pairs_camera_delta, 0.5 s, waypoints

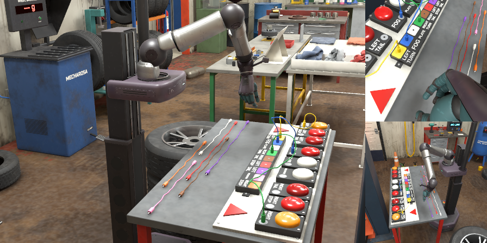R 348 -89 2111, 42 75 51, -35 65 -67, 12, tips 15 27 124, 15 66 125, 7 43 75, -10 40 66, -21 39 59. Base. Camera 764, -2 -94 -33

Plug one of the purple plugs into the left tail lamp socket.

position x=-13 y=+15 z=+82 rotation rx=+21.5 ry=+17.8 rz=+24.4 grip=+1 thumb thumb_x=+0 thumb_y=+0 thumb_z=+0 index index_x=+0 index_y=+0 index_z=+0 middle middle_x=+0 middle_y=+0 middle_z=+0 ring ring_x=+0 ring_y=+0 ring_z=+0 little little_x=+0 little_y=+0 little_z=+0 | base forward=+0 left=+0 turn_left=+0.0
